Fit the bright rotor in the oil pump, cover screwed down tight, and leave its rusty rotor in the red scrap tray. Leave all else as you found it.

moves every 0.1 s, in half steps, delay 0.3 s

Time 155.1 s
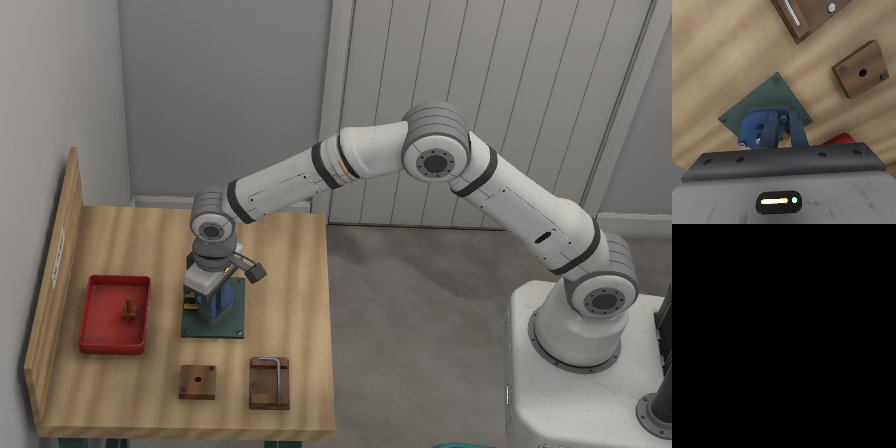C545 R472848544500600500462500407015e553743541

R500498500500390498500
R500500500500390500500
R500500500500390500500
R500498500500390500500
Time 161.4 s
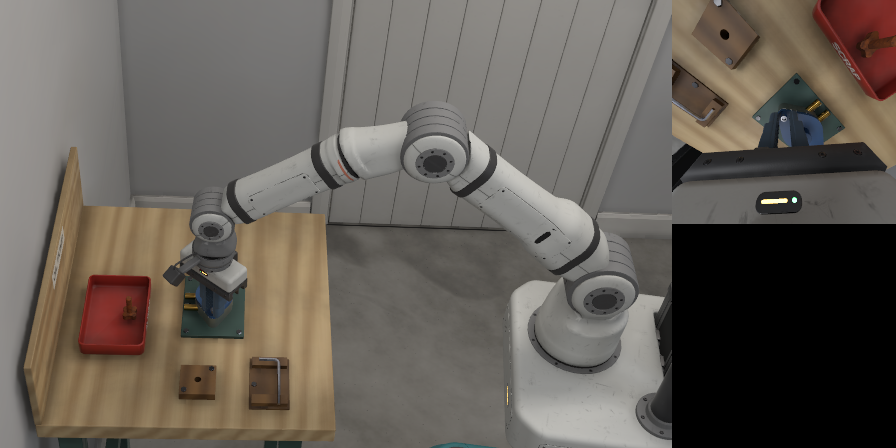C545 R472848544500600500409500542015e553743541

R500500500500392498500
R500500500500392498500
R500500500498390500500
R502498500498390500500
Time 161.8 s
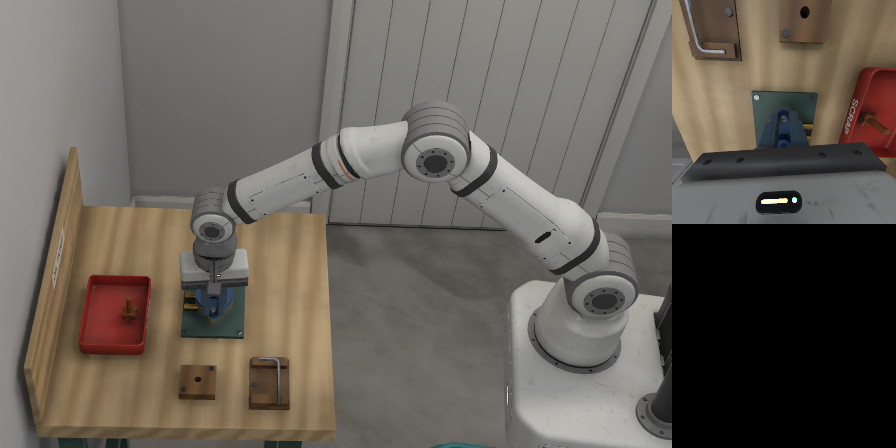C545 R472848544499600500407500463015e553743541

R502498500500390500500
R500500498500390500500
R500500500500392500500
R500500500500392500500
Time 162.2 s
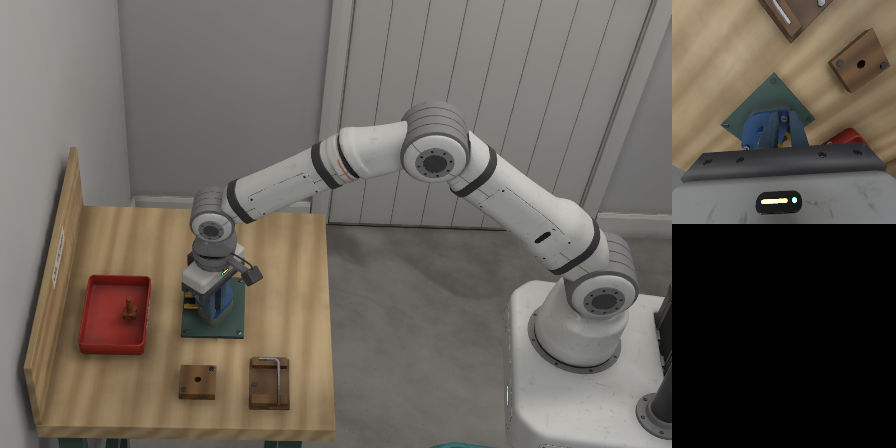C545 R472848544500600500462500407015e553743541

R500500500500390500500
R500500500500390500500
R500498500500390500500
R500498500500390500500
